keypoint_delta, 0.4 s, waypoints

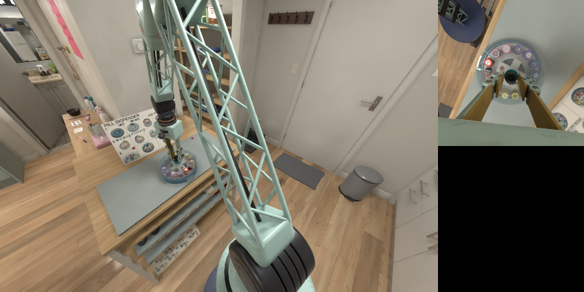R -259 611 645, -1 100 0, -92 -1 40, 42. Base. Camera 746, 0 64 77, 100 0 0

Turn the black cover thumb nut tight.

R500500500488500505512500495 B500500500
